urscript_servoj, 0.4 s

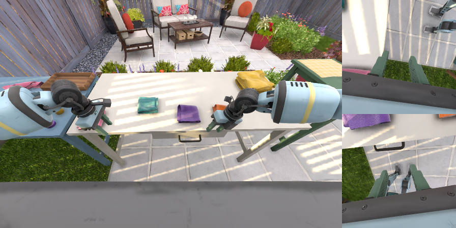R joints 116 50 -118 109 -85 52 48, 455 -209 871, 1 27 -96, 12 -96 -27, 48. L joints 86 63 -72 113 -96 83 -42, 439 289 911, 0 -17 -99, -100 1 0, 45. Torso joints 452. Base. Head 0 52. Camera 162 0 1361, 62 0 -78, 0 -100 0
servoj([2.0326, 0.8740, -2.0643, 1.9020, -1.4896, 0.9154, 0.8326]) # right
rq_move(143) # right
servoj([1.4976, 1.0965, -1.2575, 1.9724, -1.6694, 1.4421, -0.7414]) # left
rq_move(151) # left
set_torso([0.452])
set_base([0.000, 0.000, 0.0000])
set_head([-0.0012, 0.8990])

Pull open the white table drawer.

servoj([2.0498, 0.7976, -2.1003, 1.9877, -1.6735, 0.9495, 0.8192]) # right
rq_move(150) # right
set_head([0.0013, 0.8983])
